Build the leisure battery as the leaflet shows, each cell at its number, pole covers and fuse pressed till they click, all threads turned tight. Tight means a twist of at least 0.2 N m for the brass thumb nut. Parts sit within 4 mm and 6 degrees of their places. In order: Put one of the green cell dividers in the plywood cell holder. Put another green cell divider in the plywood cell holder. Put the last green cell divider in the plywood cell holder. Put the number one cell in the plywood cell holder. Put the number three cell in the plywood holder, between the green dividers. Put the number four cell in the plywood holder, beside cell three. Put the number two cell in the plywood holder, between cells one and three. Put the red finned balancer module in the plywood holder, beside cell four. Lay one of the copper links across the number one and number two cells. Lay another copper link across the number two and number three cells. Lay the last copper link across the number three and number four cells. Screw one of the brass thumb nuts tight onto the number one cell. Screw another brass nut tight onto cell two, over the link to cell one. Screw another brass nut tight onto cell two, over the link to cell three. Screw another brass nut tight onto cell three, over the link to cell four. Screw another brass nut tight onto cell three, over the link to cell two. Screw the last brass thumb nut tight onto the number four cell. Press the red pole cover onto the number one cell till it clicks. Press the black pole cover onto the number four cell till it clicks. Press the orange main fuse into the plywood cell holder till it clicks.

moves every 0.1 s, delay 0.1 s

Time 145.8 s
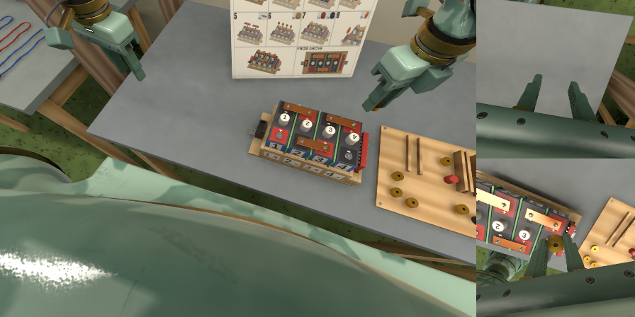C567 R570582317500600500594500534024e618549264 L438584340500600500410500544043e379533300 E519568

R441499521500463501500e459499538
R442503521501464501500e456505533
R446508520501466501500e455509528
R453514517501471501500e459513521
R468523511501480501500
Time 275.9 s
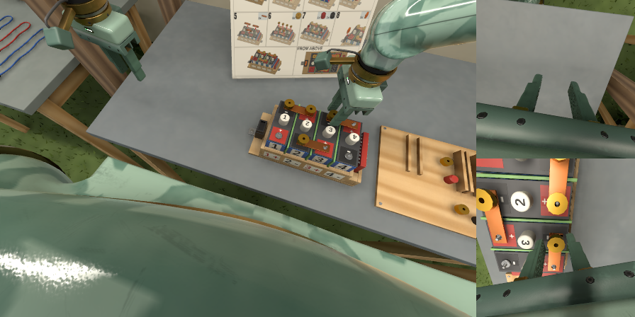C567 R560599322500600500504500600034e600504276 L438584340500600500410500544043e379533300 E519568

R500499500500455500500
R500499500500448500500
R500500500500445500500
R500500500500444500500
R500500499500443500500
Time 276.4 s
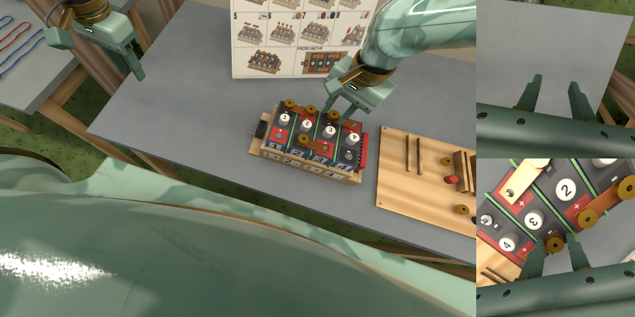C567 R560599322500600500425500566034e606512275 L438584340500600500410500544043e379533300 E519568

R500500499500444500500e507513498
R500500499500445500500
R499499500500444500500
R500499500500443500500
R500500500500444500500
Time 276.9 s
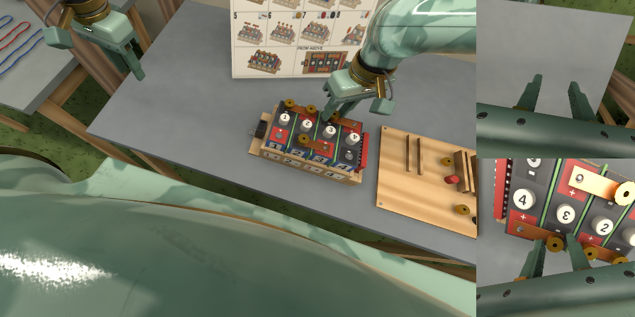C567 R560598322500600500405500468034e610519274 L438584340500600500410500544043e378533300 E519568

R500500499500444500500
R500500499500444500500
R500500500500444500500
R500500500500444500500
R500499499500444500500
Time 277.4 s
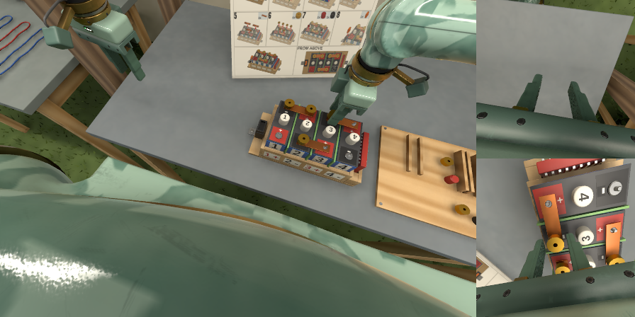C567 R560599322500600500480500402034e612528273 L438584340500600500410500544043e378533300 E519568

R500499499500444500500
R500500500500444500500
R500500500500444500500
R500500500500444501500
R500500499501444501500e501510498
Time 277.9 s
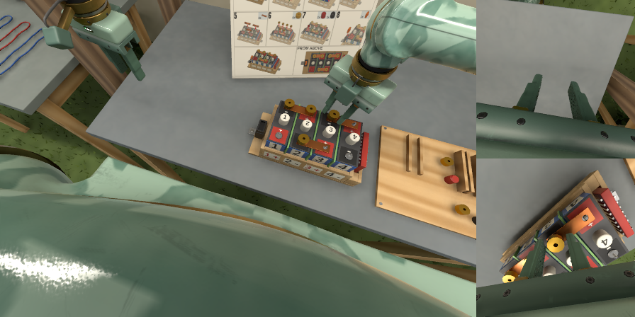C567 R560599322500600500574500433034e613536273 L438584340500600500410500544043e378533300 E519568

R500500499501444500500
R500499499501444500500
R499500500500444500500
R500500500500446500500
R500500500500455500500
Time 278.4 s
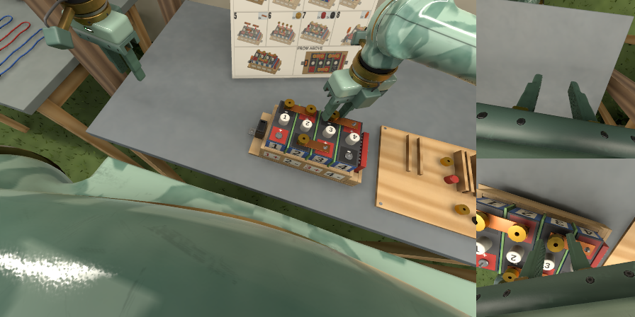C567 R560599322500600500595500530034e613542272 L438584340500600500410500544043e378533300 E519568

R500499499500468500466
R500499499500483500500
R500500500501494500500
hold
R500500500500503500500
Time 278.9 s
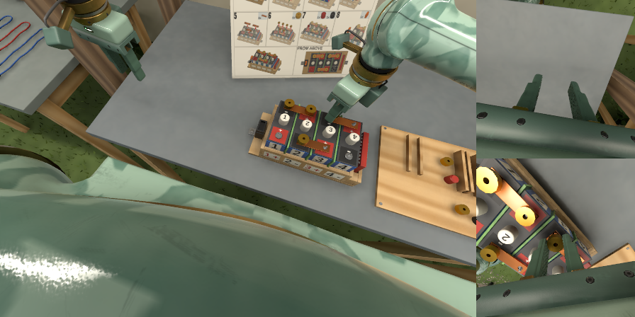C567 R560599322500600500576500565023e613545271 L438584340500600500410500544043e379533300 E519568

R500500500500517500500
R500500500500532500500
R500500500500545500500
R500500500500552500500
R500500500500555500500
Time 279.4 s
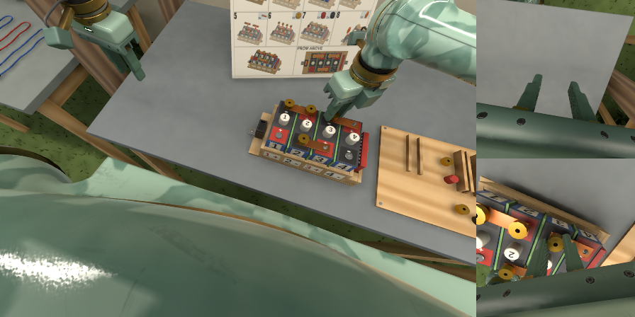C567 R560599322500600500598500519023e613543272 L438584340500600500410500544043e379533300 E519568

R500500500500556500500
R500500500499556500500
R500500500499556500500
R500500500500556500500
R500500500500556500500
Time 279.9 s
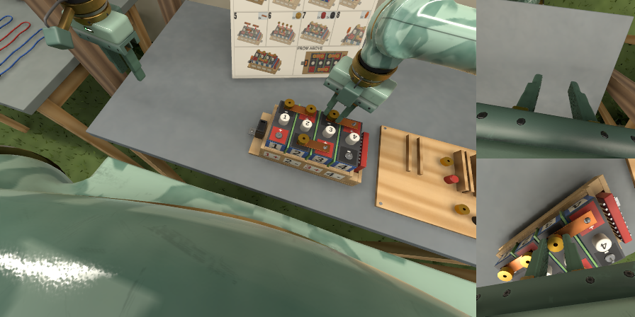C567 R560599322500600500567500425023e613535273 L438584340500600500410500544043e379533300 E519568

R500500500500555500500
R500500500500556500500
R500500500500556500500
R500500499500556500500
R500500499499556500500
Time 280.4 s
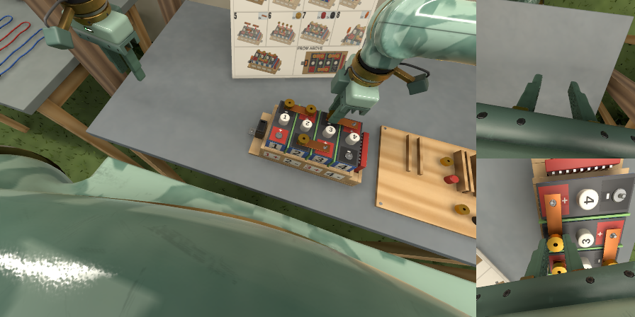C567 R560599322500600501470501405023e612528273 L438584340500600500410500544043e379533300 E519568

R500500499499556500500
R500500499500555500500
R500500499500556500500
R500500499500556500500
R500500499500556500500
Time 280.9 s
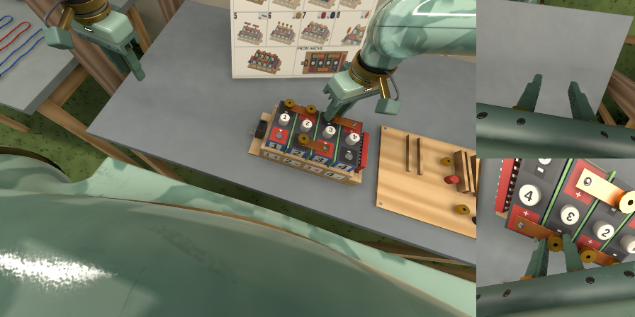C567 R560599322500600500403500477023e610521274 L438584340500600500410500544043e379533300 E519568

R500500499500555500500
R500500499500556500500
R500500499500556500500e490481502
R500500499500555500500
R499500499500555500500
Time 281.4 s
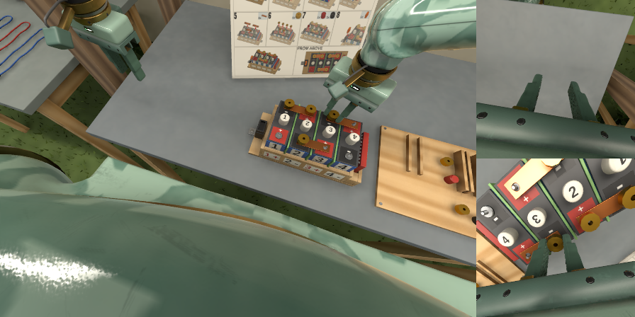C567 R560599322500600500431500572023e606512275 L438584340500600500410500544043e379533300 E519568

R499500499500554500500
R499500499500545500500
R500500499500532500500
R500500500500517500500
hold
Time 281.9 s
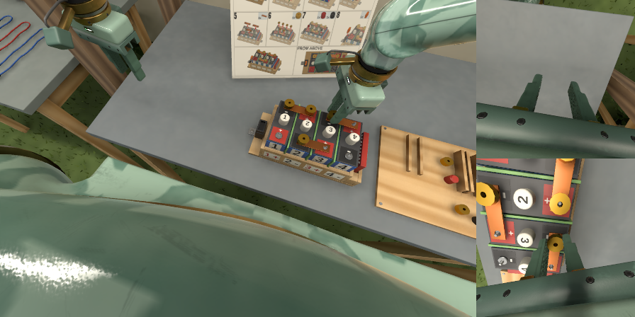C567 R560599322500600500502500600023e601504276 L438584340500600500410500544043e379533300 E519568

hold
hold
hold
R499500500500500500511
hold
hold
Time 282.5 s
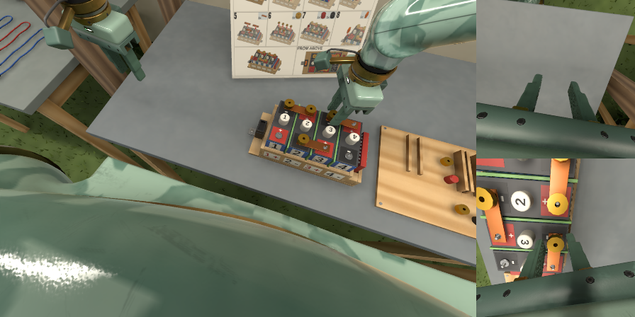C567 R560599322500600500504500600034e600504276 L438584340500600500410500544043e378533300 E519568

R500500499
R500500499500491500500
R500500499500476500500
R500499500500461500500
R501499500500451500500
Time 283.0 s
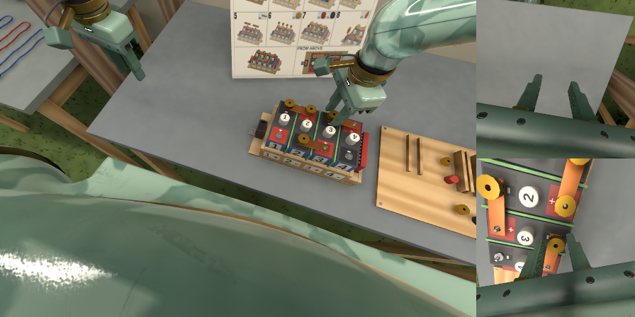C567 R560599322500600500481500598034e602506276 L438584340500600500410500544043e379533300 E519568

R501500499500446500500
R500500499500444500500
R499500500500444500500
R500500500500444500500
R500500499500444500500
